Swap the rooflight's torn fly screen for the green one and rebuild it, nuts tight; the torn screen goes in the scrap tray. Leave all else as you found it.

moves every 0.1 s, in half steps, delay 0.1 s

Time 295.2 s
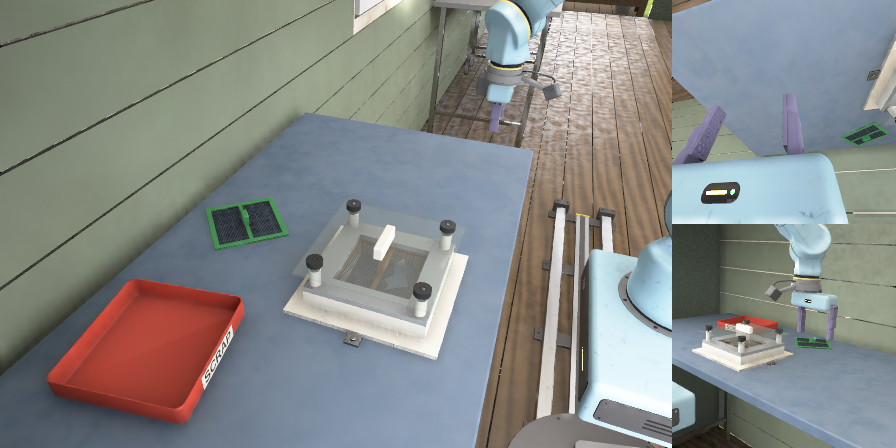C536 R576608476500600501463501407072e615505426

hold
B500504500
B500515500
B500529500
B500542500
B500552500
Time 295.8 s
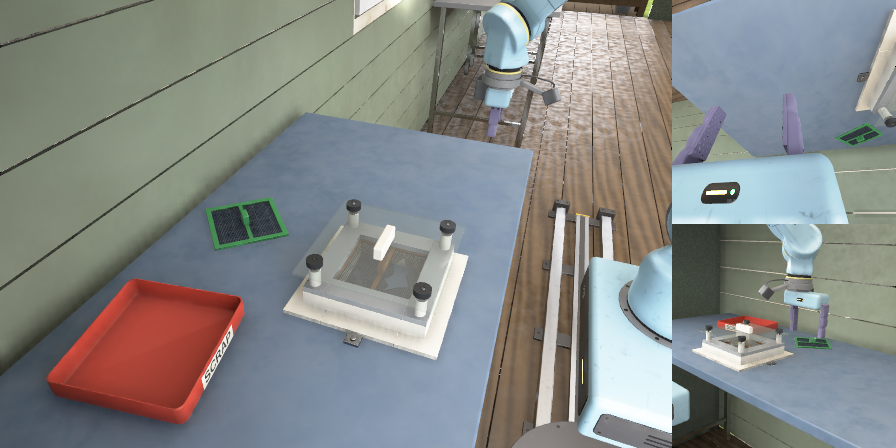C536 R573608469500600501463500407072e613505421

B500556499
B500556499
B500552500
B500544500
B500533500
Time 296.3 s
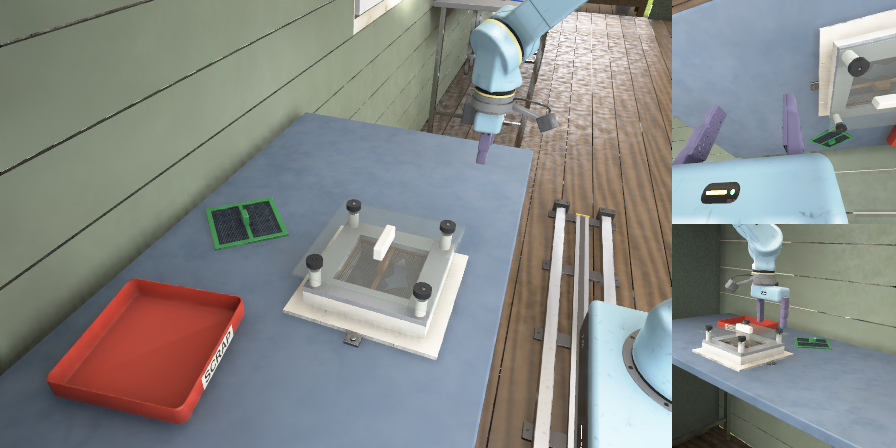C536 R562608441500600501463501407072e602505394

B500519500
hold
hold
hold
hold
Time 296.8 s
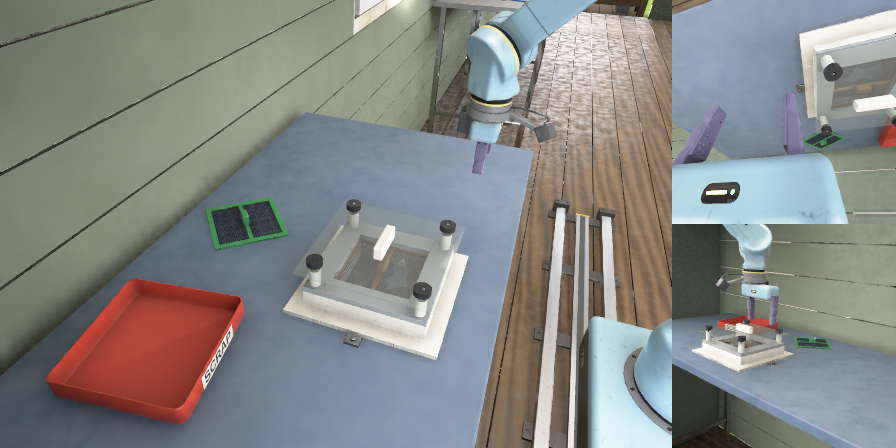C536 R559608435500600501463501407072e598505385

hold
hold
R487500494500514500500
R472502486500532500494
R453504478500556500500
R438504471500572500490
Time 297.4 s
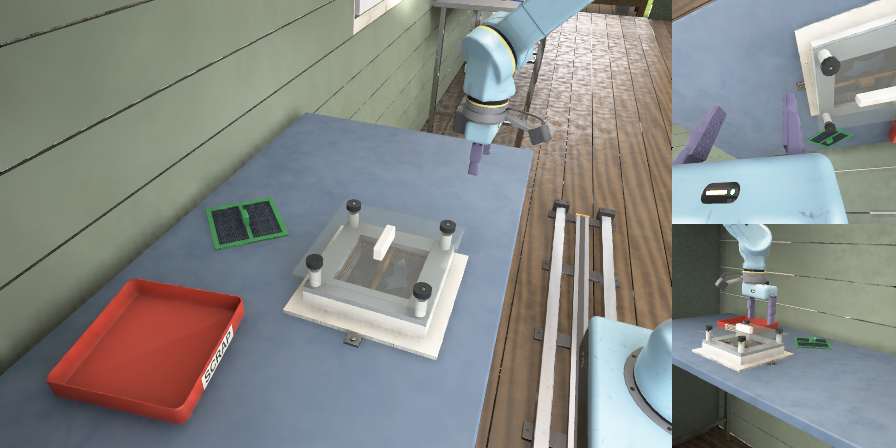C536 R556608433500600501452500412070e597505384

R430504466500580500500
R427504465500584500500
R428504467500586500495
R427504465500586500500
R427504465499586498495
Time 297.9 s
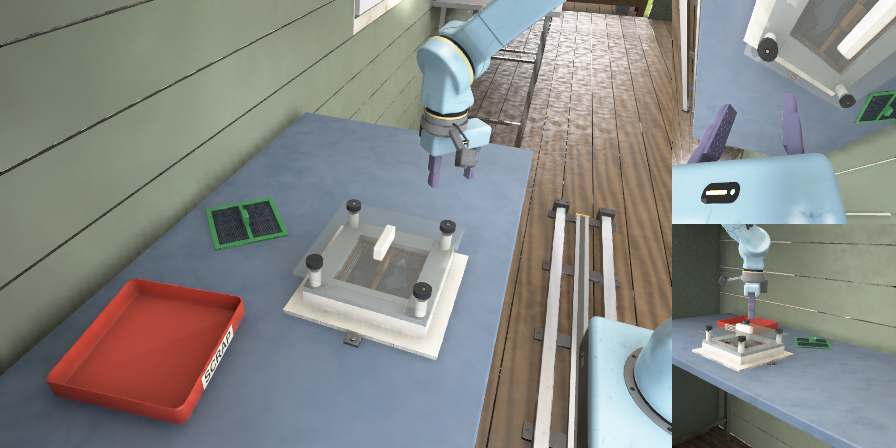C536 R538609425500600501405500468055e585507381

R425504465498590501500
R424504463500592500495
R424504463500592500500
R418504461500594500500
R418504461500596500495
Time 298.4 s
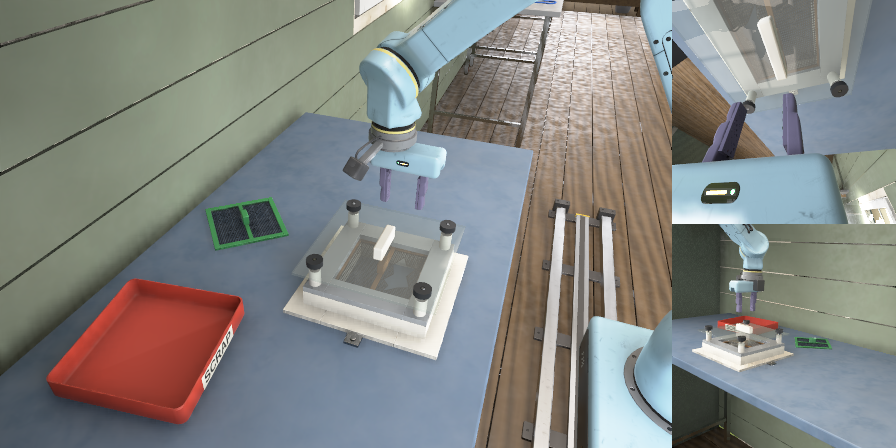C536 R518610414500600500413500549045e570511374

R417506460500598500500
R418508461500598500496
R425510465500590500500e446532469
R440518472500572500500
R466526485500542500500
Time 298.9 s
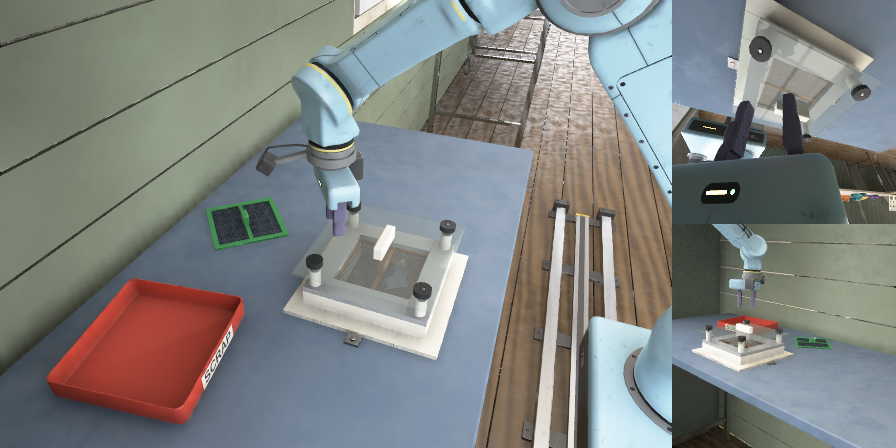C536 R496612403501600500484500599036e554519364

R488526495500518500500
R497514499
hold
hold
hold
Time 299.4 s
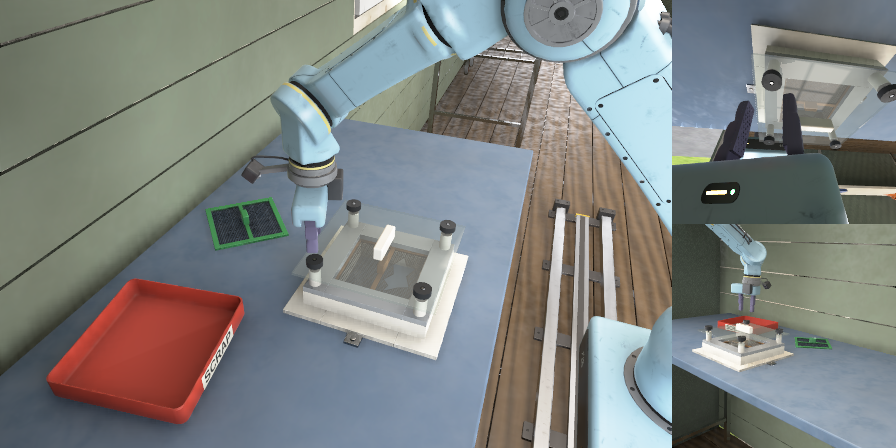C536 R491616401501600500504500600036e549523363

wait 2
R499516503
R499532503501500502500
R498544501
R500546500
R498538497
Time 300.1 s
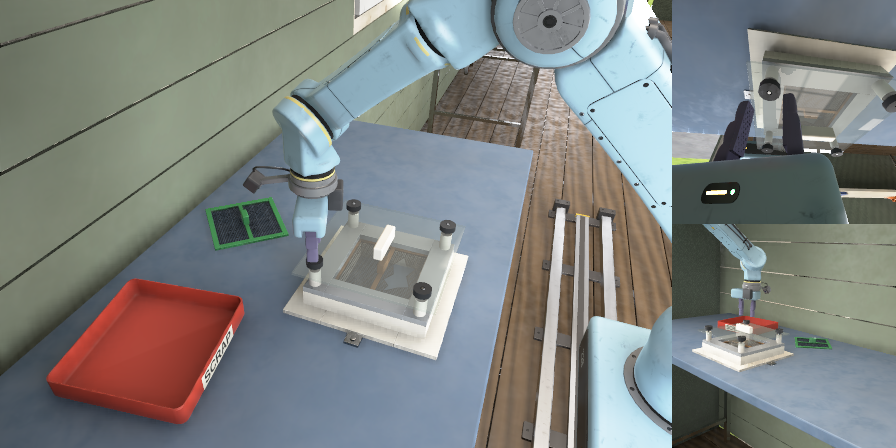C536 R491622401500600500504500600036e547525363

R499522494
R501508493
hold
hold
R500500500500500500464
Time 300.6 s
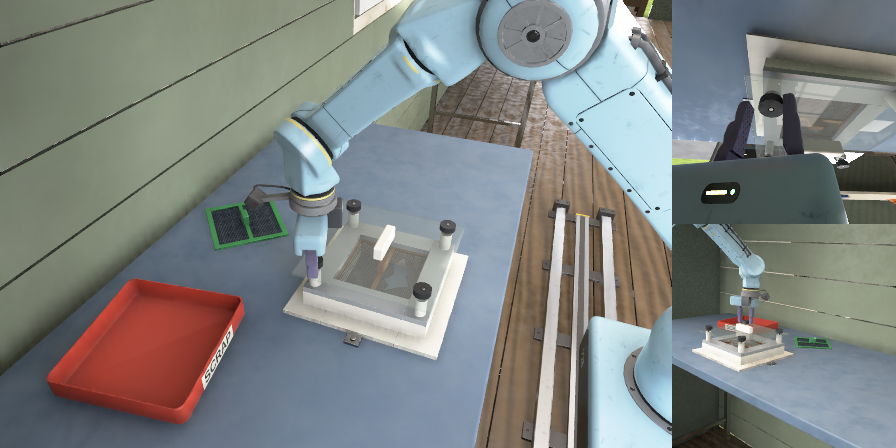C536 R491628400500600500504500600036e545527363

hold
hold
hold
hold
hold
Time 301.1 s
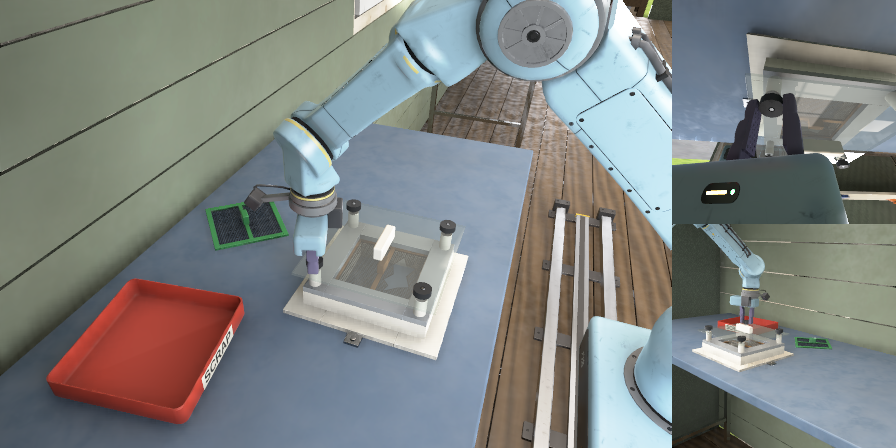C536 R491628400500600500504500600026e545527363

hold
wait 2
R496500500500452500500
R490498499500402500500
R490498494500382500500
R492498493500382500500e516498539
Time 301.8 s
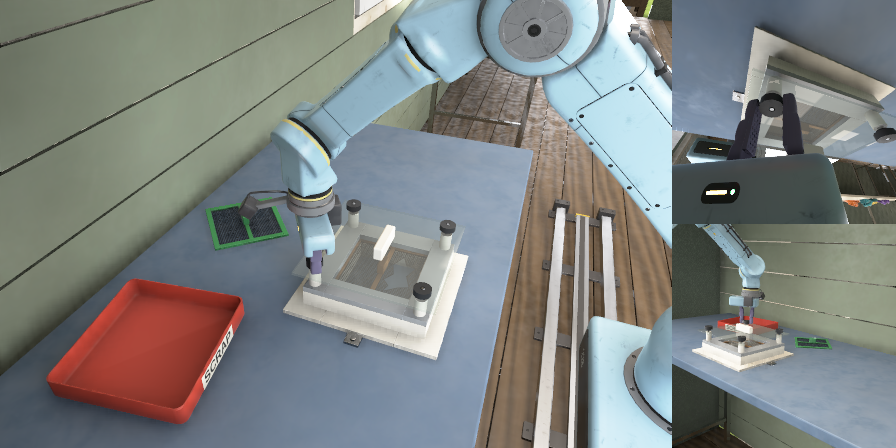C536 R490628400500600500469500595025e545527366

R492498491500384500500e516498539
R494498490498384501500
R499498489498384501500
R500498488500384500500
R503498489500384500500
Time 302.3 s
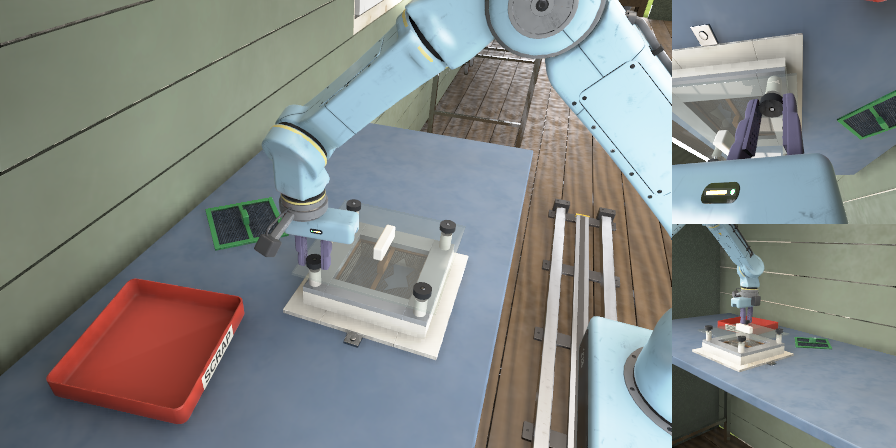C536 R488628397500600500401500516025e549527376

R506498490500384500500
R508498491498386501500
R509498492498384501500
R511498496498384501500e520502539
R512498498498386501500e521504541
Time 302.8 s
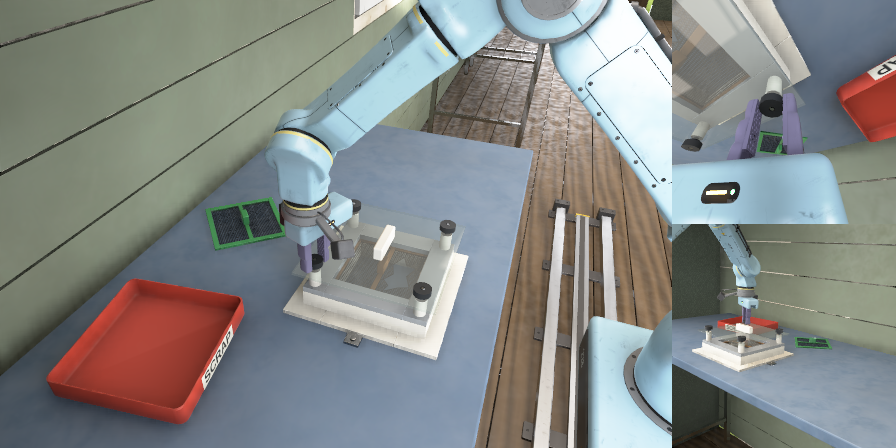C536 R489628394500600500440500420025e553526384

R513498499498384501500e522504538
R513498502500384500500e521506537
R512498505500386500500
R511498507497390499500
R509498508497392499500
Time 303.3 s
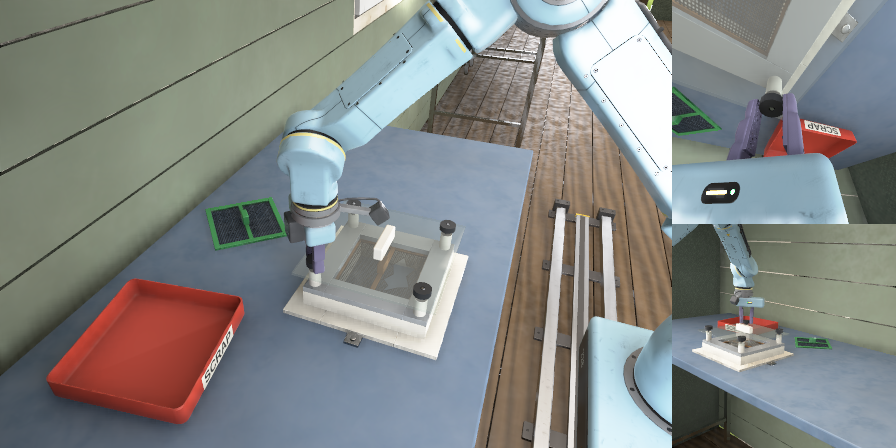C536 R492628394500600501543501410025e558528394

R509498511500394500500
R504498511500396500500
R502498512499394498500
R501498513499394498500e513524543
R500498512500398500500e513526543
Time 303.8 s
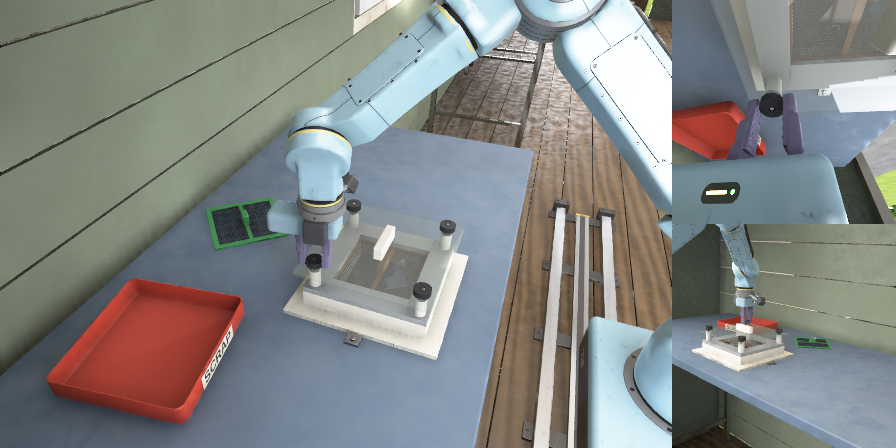C536 R494628397500600501599500488025e562531402

R499498510500414500500
R498498505499452498500
R499498503499484498500
R501498502
hold
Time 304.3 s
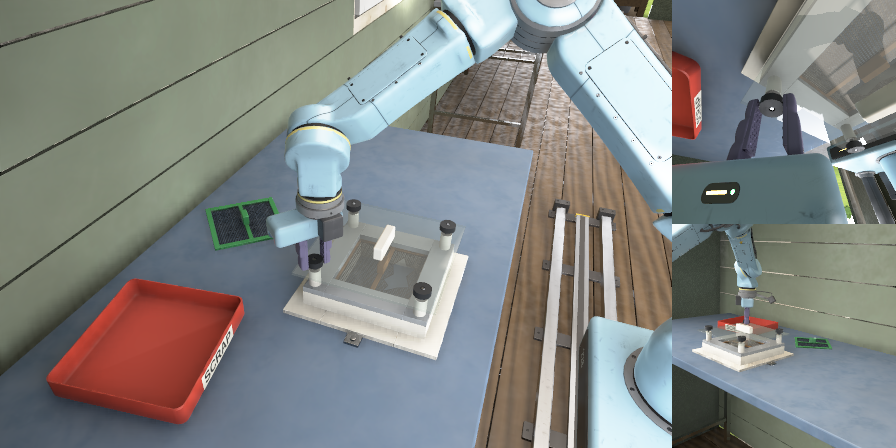C536 R493628398500600500588500547025e563535409

R503498501500502500510
R506498503
R509500500500514500500e501488490
R507502492499552498500e489470456
R503502485500586500500e483464441
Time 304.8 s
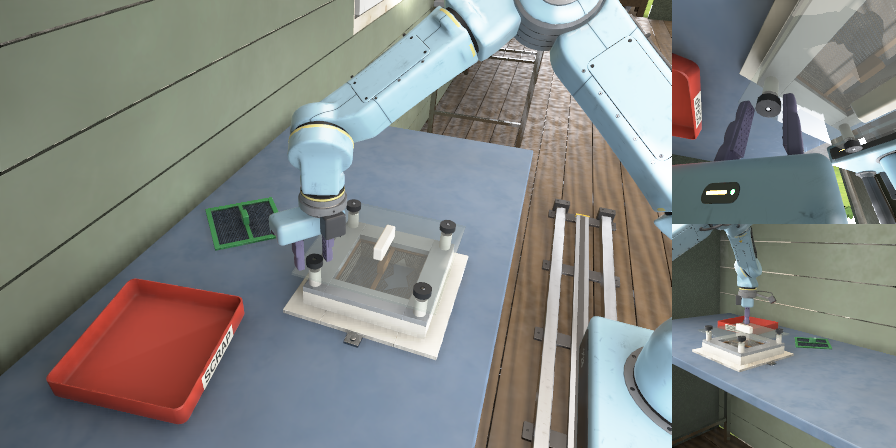C536 R495627399500600500590500544035e564534408

R500498484501602502500e485472449
R499500487500606500500
R497500486500608500500
R491500484502608499500
R490500487502608499500
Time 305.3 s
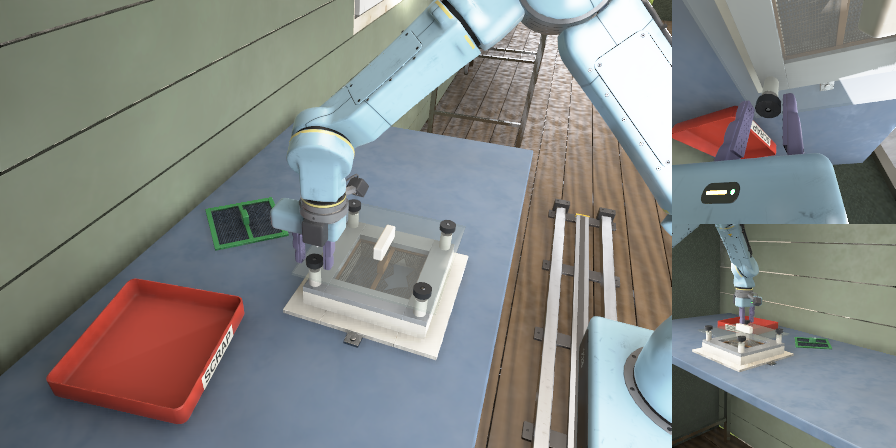C536 R495628395500600500589500455035e560527395

R487500489500610500500
R484500493500612500500
R483500498500616500500
R482500501500616500500
R484500504502616499500
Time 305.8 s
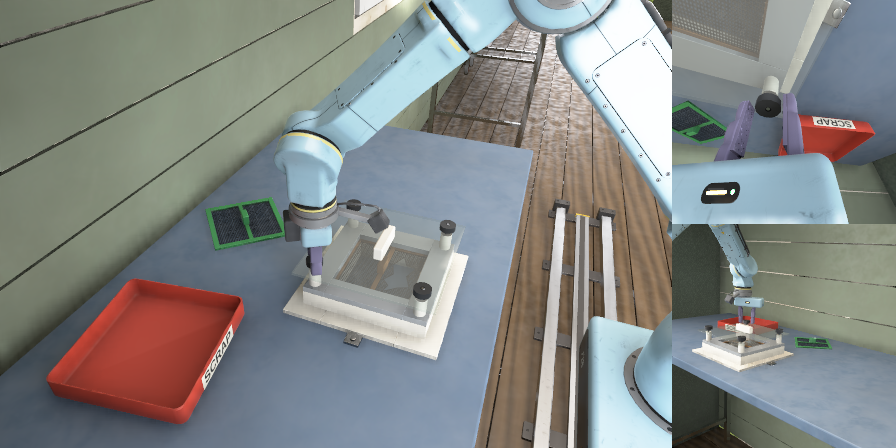C536 R491628393500600500505500400035e555525385

R485500506502618499500
R486500508500620500500e481506474
R489500513500618500500
R493500516500616500500
R495500516500618500500
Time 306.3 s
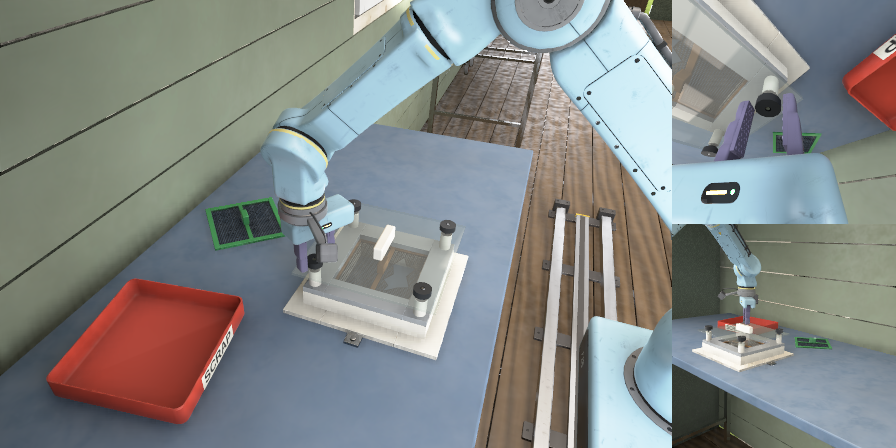C536 R487628395500600500413500451035e549526376

R500500516500618500500
R503500517499618498500
R506500515499618498500
R511502515500616500500
R513500511502616499500
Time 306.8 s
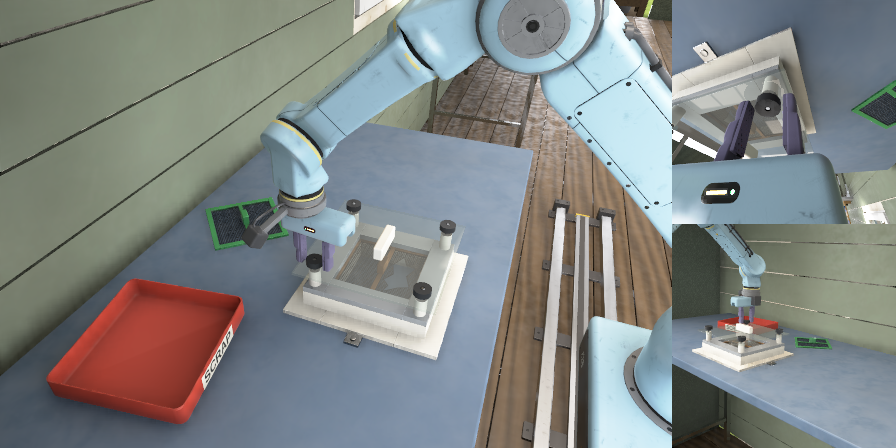C536 R487627399500600500417500556035e545528368

R512500505502594499465
R508500498500550500500
R503500494500492500500
R495500496500432500500
R493498492500394500500e517492541
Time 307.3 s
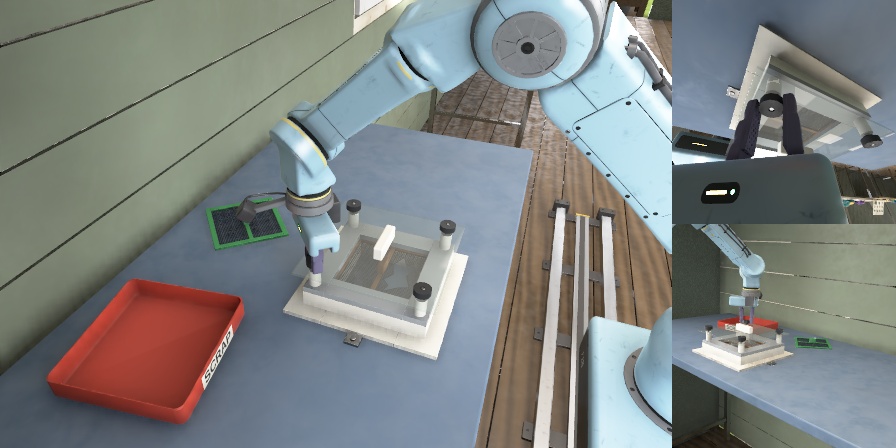C536 R489628400500600500464500593026e543528361

R492498491500382500500e517492543
R494498490498380501500
R498498488498380501500
R500498488500380500500
R503498489500382500500
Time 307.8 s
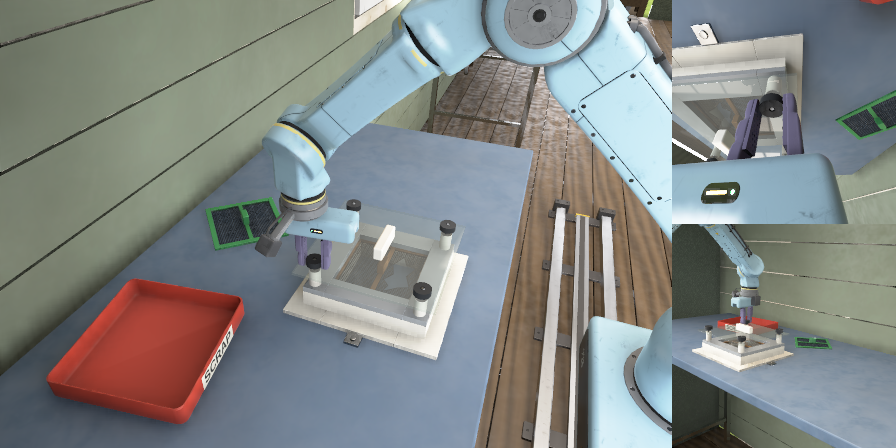C536 R488628397500600500401500515025e547527371

R506498490500382500500
R507498492500382500500
R509498492498382501500
R510498494498382501500
R511498499500382500500
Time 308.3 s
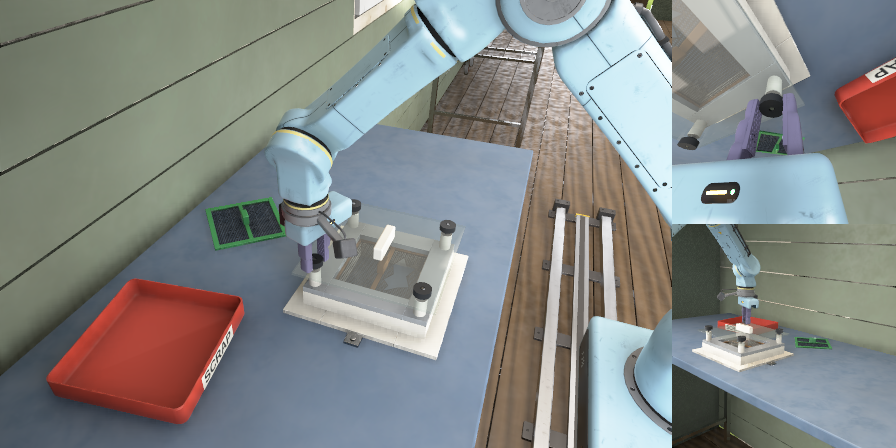C536 R489628394500600500443500418025e552526380

R512498500500382500500
R511498503498384501500
R510498506498384501500
R508498507498386501500e520508544
R508498509498388501500e521512545
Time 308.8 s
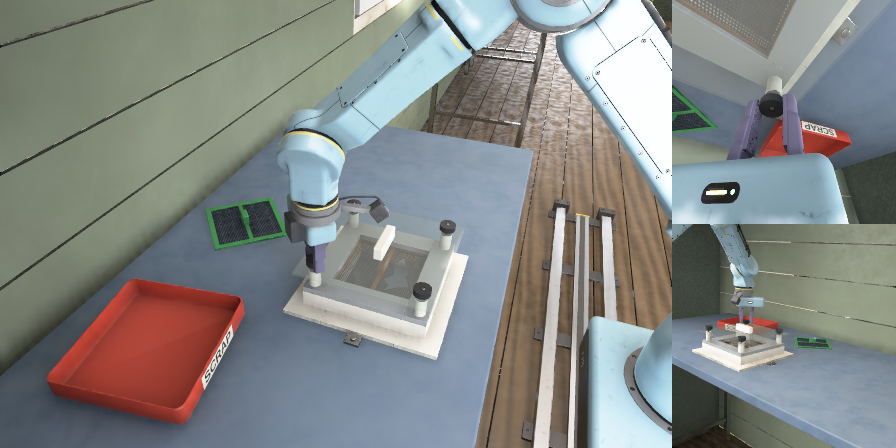C536 R492627394500600501548501412025e557526389

R506498510498388501500e519514542
R503498510497390499500e515514538
R501498511499392498500e512516537
R500498512499394498500
R499498510497398499510
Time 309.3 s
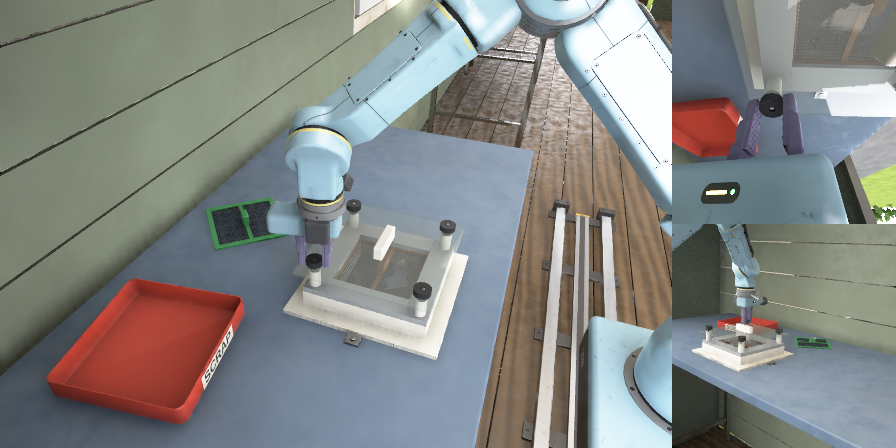C536 R494627397500600501600500497025e561529400

R502498508497428499500
R506498506
R506502499500524500500e497486479
R506502490500572500500
R502500483502598499500
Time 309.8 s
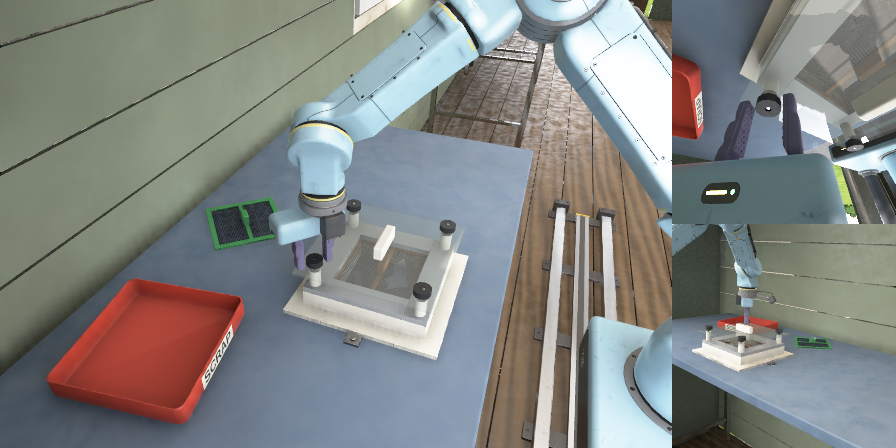C536 R495627399500600500592500539035e562531403

R501500486500606500500
R498500485500608500500
R494500485502610499500
R489500485502612499500
R487500489500612500500
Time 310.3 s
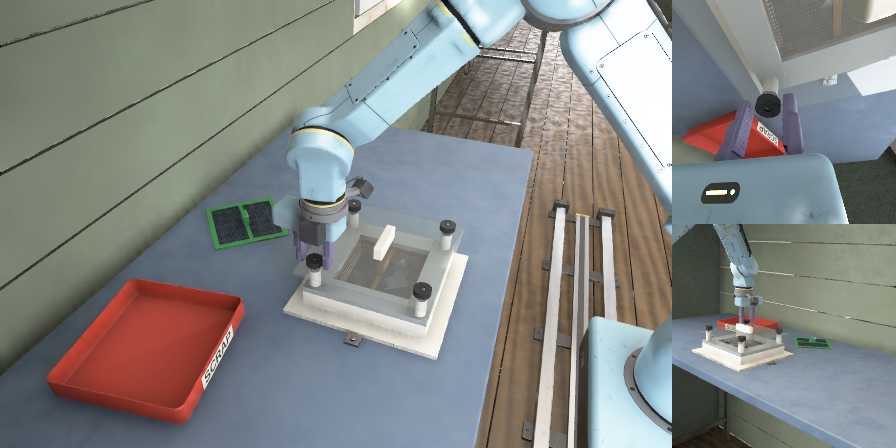C536 R494627395500600500584500446035e559526392

R486498492500612500500
R484500495502614499500
R483500498502616499500
R483500503500618500500
R484500504500618500500
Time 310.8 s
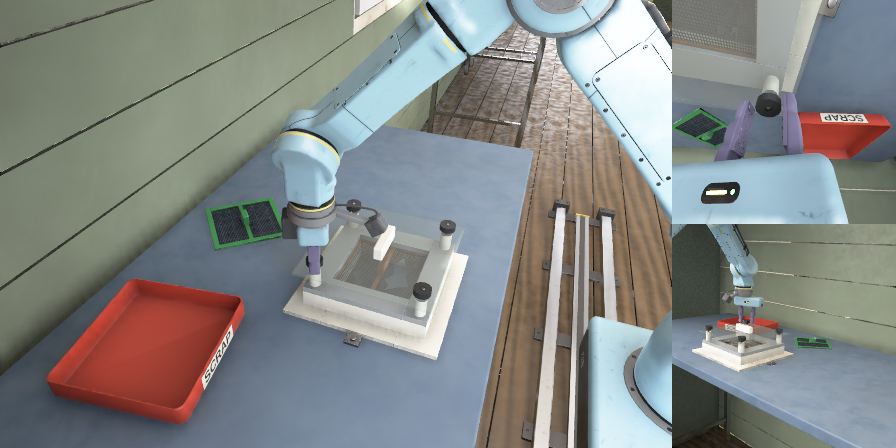C536 R491627393500600500493500400035e553525381

R486502508502616499500
R486502512502618499500
R490500515500618500500
R495498516500618500500
R500500516500618500500
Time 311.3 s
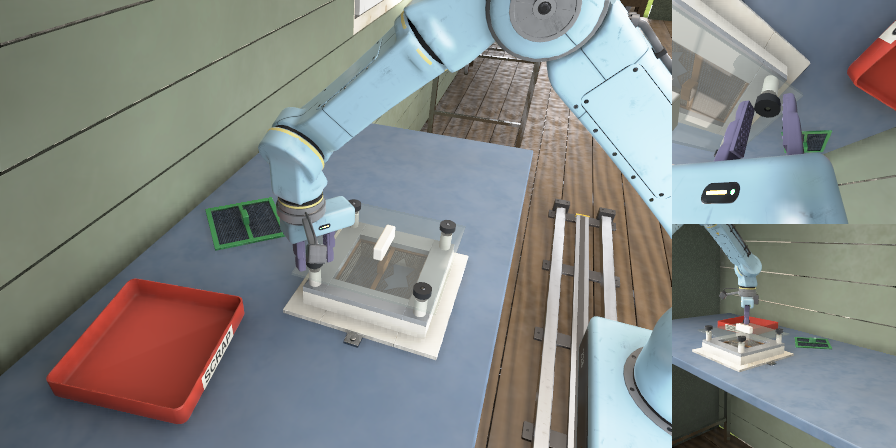C536 R487627395500600500407500463035e547527372

R502502515500616500500
R504500516500618500500
R508500514500618500500
R511500512500616500500
R514500508499608498465e490504474
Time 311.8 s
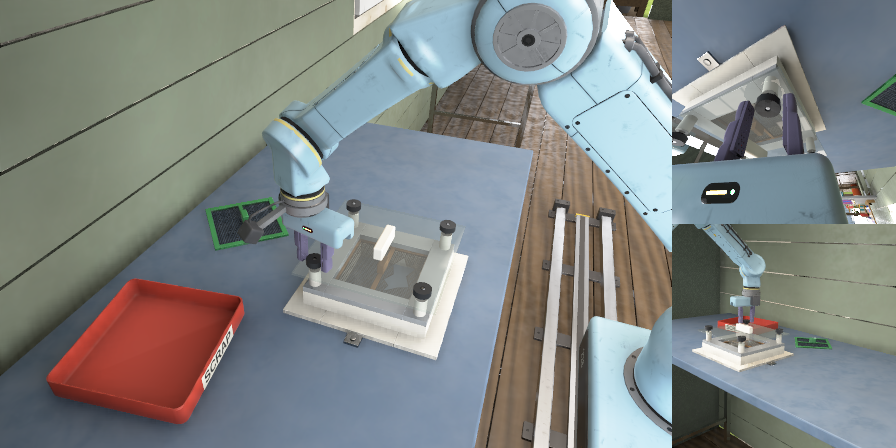C536 R488627400500600500426500567035e543529363

R510500501499568498500
R507500496500524500500
hold
R502502499
hold
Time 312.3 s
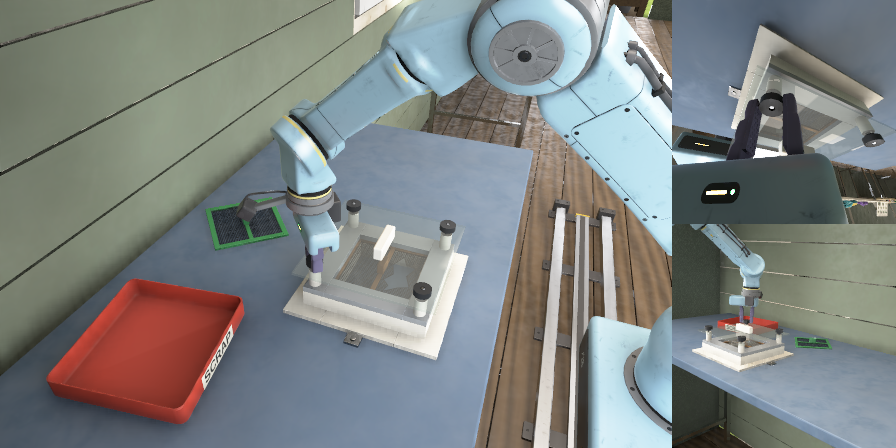C536 R490627400500600500469500595025e542529359

hold
R496502498502450499500
R493502495500400500500
R491502492500382500500
R494502490500380500500
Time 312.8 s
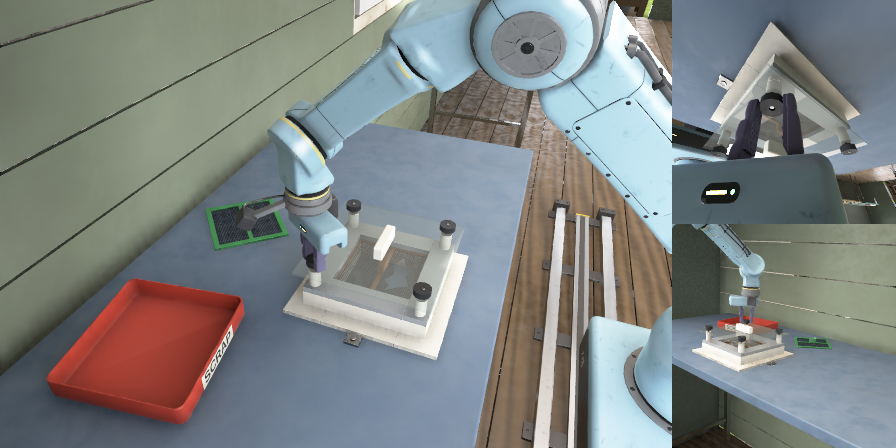C536 R489627399500600500438500579025e543528362

R496502489500380500500
R498500488498380501500
R500500488498378501500
R503500489498380501500
R506500490498382501500
